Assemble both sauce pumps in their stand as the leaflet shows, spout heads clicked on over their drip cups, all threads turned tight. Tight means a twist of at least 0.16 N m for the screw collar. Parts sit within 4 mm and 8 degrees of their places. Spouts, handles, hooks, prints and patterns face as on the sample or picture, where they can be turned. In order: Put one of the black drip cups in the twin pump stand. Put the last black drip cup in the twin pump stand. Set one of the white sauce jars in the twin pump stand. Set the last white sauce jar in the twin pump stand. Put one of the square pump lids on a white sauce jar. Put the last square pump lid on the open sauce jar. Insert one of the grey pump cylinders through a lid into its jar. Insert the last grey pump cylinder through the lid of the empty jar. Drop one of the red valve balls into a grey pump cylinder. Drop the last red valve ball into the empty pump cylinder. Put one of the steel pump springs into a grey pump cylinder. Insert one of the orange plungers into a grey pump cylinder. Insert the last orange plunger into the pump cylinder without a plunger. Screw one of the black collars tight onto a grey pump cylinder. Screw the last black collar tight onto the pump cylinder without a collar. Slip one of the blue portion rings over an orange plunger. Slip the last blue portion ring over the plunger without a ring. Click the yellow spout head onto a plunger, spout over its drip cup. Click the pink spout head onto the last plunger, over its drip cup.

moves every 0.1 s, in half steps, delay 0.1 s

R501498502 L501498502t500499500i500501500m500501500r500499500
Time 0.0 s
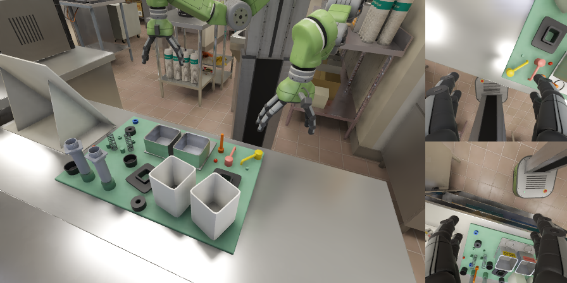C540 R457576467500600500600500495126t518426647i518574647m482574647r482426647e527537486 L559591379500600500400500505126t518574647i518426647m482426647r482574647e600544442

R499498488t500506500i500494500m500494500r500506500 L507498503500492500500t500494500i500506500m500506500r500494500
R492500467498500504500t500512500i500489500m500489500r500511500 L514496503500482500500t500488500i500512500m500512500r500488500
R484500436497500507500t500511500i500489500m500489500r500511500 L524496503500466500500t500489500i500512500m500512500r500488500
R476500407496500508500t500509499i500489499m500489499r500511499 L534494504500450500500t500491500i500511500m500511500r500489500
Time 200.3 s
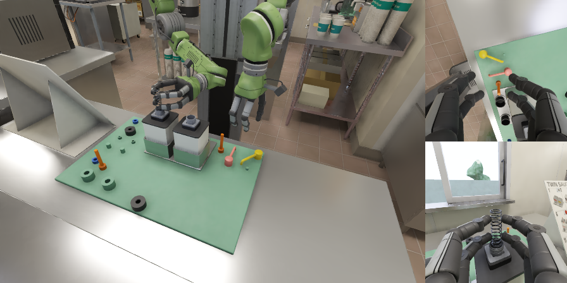C540 R464580395430500428428500570015t518485646i518516646m482516646r482485646e462552494 L530589382500600500440500420059t518529647i518454652m482470647r482530646e554538455

R500504503
hold
hold
Rt500505498i500491497m500491497r500508498
Rt500502499i500497499m500497499r500503499e500514503
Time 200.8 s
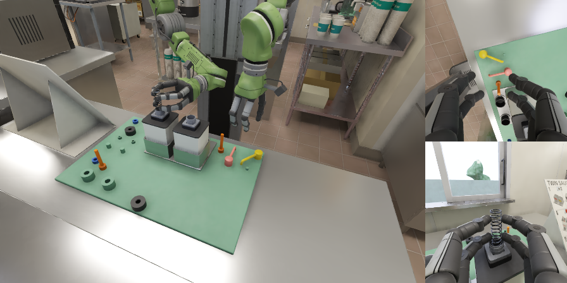C540 R464581395430500428428500570015t518485646i518516646m482516646r482485646e462552494 L530589382500600500440500420059t518529647i518454652m482470647r482530646e554538455

R500500503t500499500i500501500m500501500r500499500
Rt500499500i500502500m500502500
Rt500498500i500502500m500502500r500499500
Rt500498500i500502500m500502500r500498500
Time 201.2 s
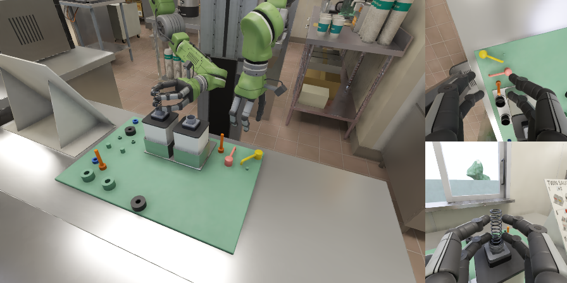C540 R464581395430500428428500570019t518483646i518518646m482518646r482483646e462553494 L530589382500600500440500420059t518529647i518454652m482470647r482530646e554538455

hold
Rt500499500
Rt500498500i500501500m500501500r500498500
Ri500501500m500501500
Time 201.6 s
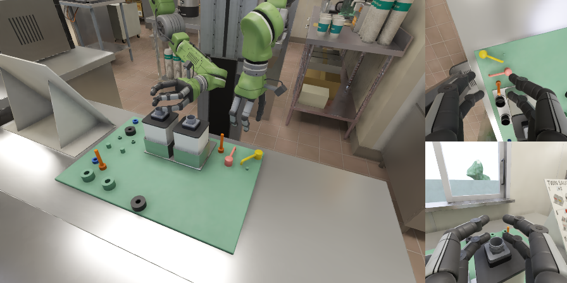C540 R464581395430500428428500570023t518481646i518520646m482519646r482481646e462553494 L530589382500600500440500420059t518529647i518454652m482470647r482530646e554538455

Rm500501500
Rr500499500
hold
Ri500501500m500501500
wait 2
R500492503i500498500m500498500r500501500
R500486503t500504499i500493498m500493498r500507498
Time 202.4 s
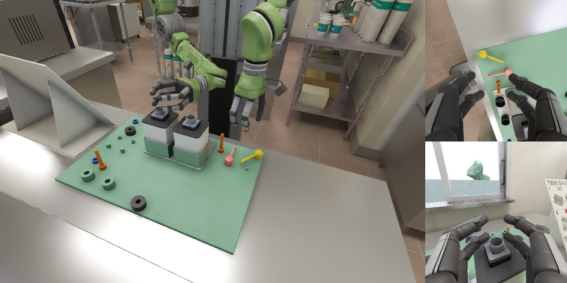C540 R464581395430500428428500570026t518479646i518521646m482521646r482479646e462552494 L530589382500600500440500420059t518529647i518454652m482470647r482530646e554538455

R500484500497500494500t501500500i500499500m500499500r500501500
R500484500496500487500t500504500i500495499m500495499r500505499
R499486499494502477500t500500501i500502501m500502501r500498501
R497488497491502472500t500502499i500497499m500497499r500503499
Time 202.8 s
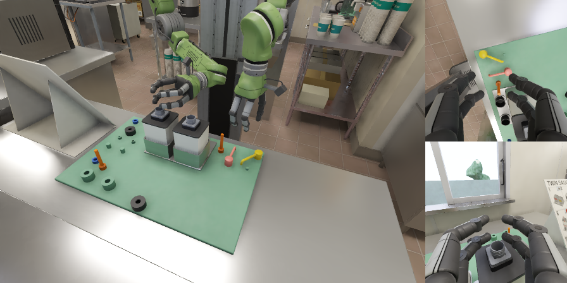C540 R464578394430503428429507570019t519482646i518517646m482517646r482483646e461552495 L530589382500600500440500420059t518529647i518454652m482470647r482530646e554538455

R496490496490502468500t500499500i500502501m500502501r500497501
R494492497489504465500i500502501m500502501r500498501
R496490496489506462500
R496490496489506462500t500499501
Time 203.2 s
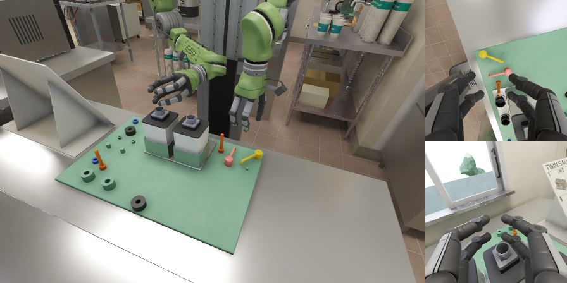C540 R463577393431515429435529570020t519482646i518518646m482518646r482482646e460551497 L530589382500600500440500420059t518529647i518454652m482470647r482530646e554538455

R496492496489506465500
R496492496489508465500
R496492496491510463500
R496492496491510463500
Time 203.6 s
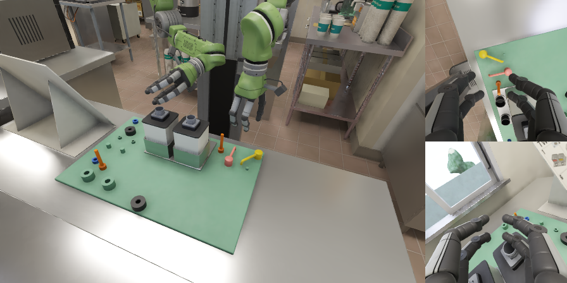C540 R463575392433528431449550570022t519481647i518519647m482519647r482481647e460550497 L530589382500600500440500420059t518529647i518454652m482470647r482530646e554538455

R496490496491512466500
R497492497491512466500
R496492496492514465500
R496494496492514465500
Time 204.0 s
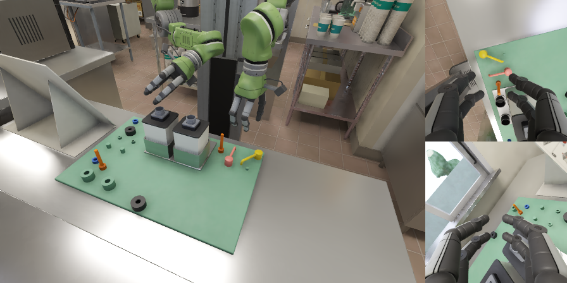C540 R462574391436539434468564570022t519481647i518519647m482519647r482481647e460549497 L530589382500600500440500420059t518529647i518454652m482470647r482530646e554538455

R497492494491516466500
R497492494492516468500
R496494496492518468500
R496494496492518468500
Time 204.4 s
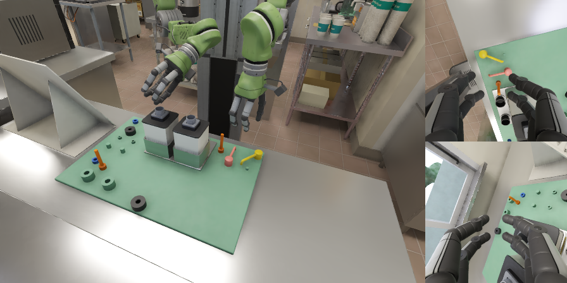C540 R461573389441553439496574568022t519481647i518519647m482519647r482481647e462549494 L530589382500600500440500420059t518529647i518454652m482470647r482530646e554538455

R496494496495518468500
R496494496495520468500
R496496496494522469500
R496498496495522470500
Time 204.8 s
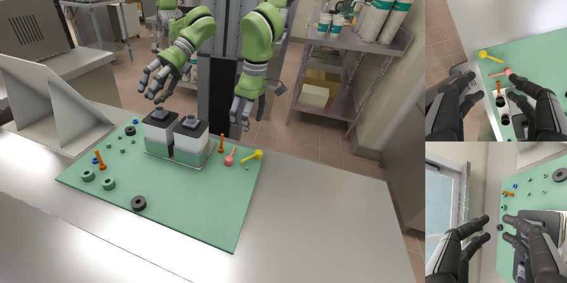C540 R460573388446563444520574564022t519481647i518519647m482519647r482481647e463549492 L530589382500600500440500420059t518529647i518454652m482470647r482530646e554538455

R494496494497522469500
R496496496497524469500
R496496496497524472500
R494498494497526472500
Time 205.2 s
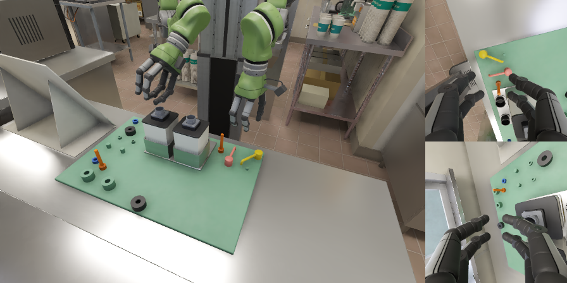C540 R459573387453574451550568554022t519481647i518519647m482519647r482481647e465548487 L530589382500600500440500420059t518529647i518454652m482470647r482530646e554538455

R494498494498526473500
R496500496498526473500
R496500496500528475500
R494500494501528473500
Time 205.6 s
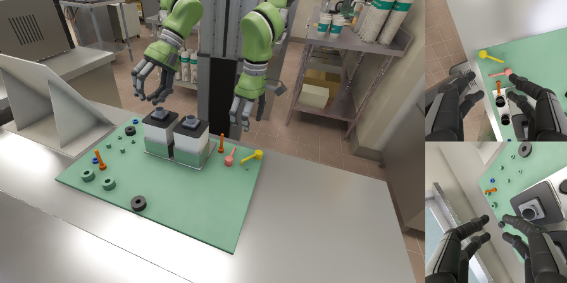C540 R458573385460582459572556541022t519481647i518519647m482519647r482481647e466547481 L530589382500600500440500420059t518529647i518454652m482470647r482530646e554538455

R494500494501528473500
R494500494501530476500
R496500496502530477500
R496500496502530477500
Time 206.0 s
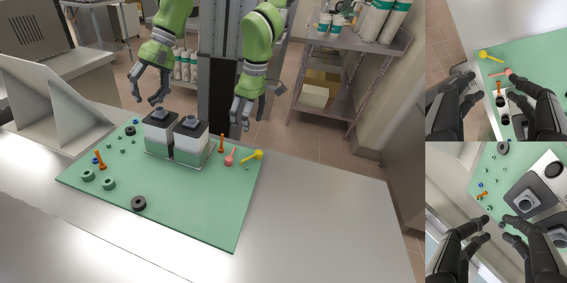C540 R458574384467588466587542526022t519481647i518519647m482519647r482481647e466546476 L530589382500600500440500420059t518529647i518454652m482470647r482530646e554538455

R494502494502530477500
R494502494504530479500
R494502494504532479500
R494502494505532480500
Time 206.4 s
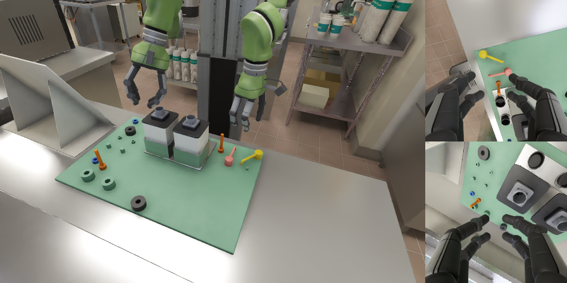C540 R457574383475594475596527507022t519481647i518519647m482519647r482481647e465544470 L530589382500600500440500420059t518529647i518454652m482470647r482530646e554538455

R494504494507532481500
R496504496507532481500
R496504496507532481500
R494504494508534483500
